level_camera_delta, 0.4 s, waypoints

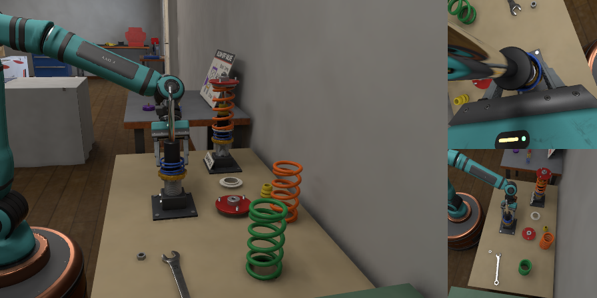R -143 381 962, 10 83 -55, -99 6 -10, 71. Camera 529, 1 33 94, 100 -3 0

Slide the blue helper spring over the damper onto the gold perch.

R500500500500500500515
